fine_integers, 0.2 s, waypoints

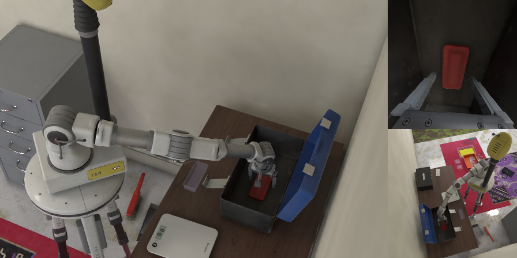R 150 672 40, -17 17 -97, -70 -71 0, 80. Camera 1187 -39 1693, -62 25 -74, 37 93 1
14994,67201,4018,-28013,11472,3390,8000

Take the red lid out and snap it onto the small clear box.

14818,67113,2318,-27953,11591,3383,8000
